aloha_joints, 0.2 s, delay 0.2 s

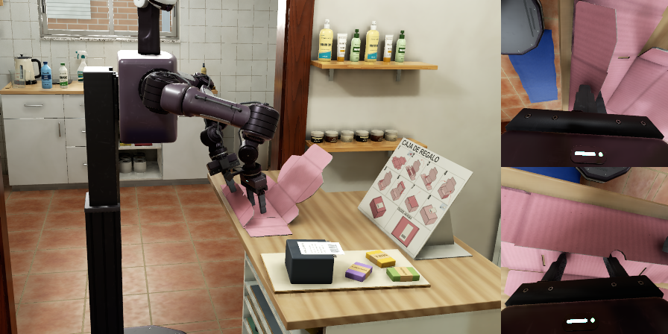R joints 78 30 -106 108 -66 -27 149, 414 -67 891, 21 6 -98, -26 97 0, 69. L joints 71 45 -106 129 -43 -42 64, 346 32 924, 33 -35 -88, 94 8 32, 0. Torso joints 817. Base. Camera -73 -1846 1583, 24 93 -29, 97 -24 4
[1.247, 0.782, -1.857, 2.250, -0.750, -0.725, 1.124, 0.00, 1.366, 0.517, -1.851, 1.880, -1.145, -0.472, 2.608, 0.63, 0.817, 0.000, 0.000, 0.000]

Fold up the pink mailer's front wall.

[1.277, 0.893, -1.863, 2.332, -0.721, -0.625, 1.104, 0.00, 1.346, 0.509, -1.871, 1.855, -1.116, -0.480, 2.574, 0.63, 0.815, 0.000, 0.000, 0.000]
